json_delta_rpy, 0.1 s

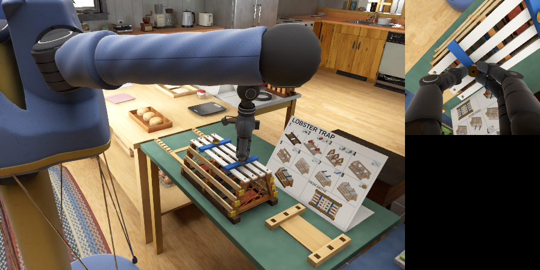R 628 -266 980, 1 3 -100, 54 84 3, 16, tips 0 -21 176, 15 18 177, -15 18 177. Camera 96 -1127 1575, 35 82 -45, 92 -39 1

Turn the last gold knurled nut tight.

{"arm": {"position": {"x": -0.4, "y": -0.1, "z": 0.0}, "rotation": {"roll": -0.2, "pitch": 0.2, "yaw": -10.1}, "grip": 0.01}}
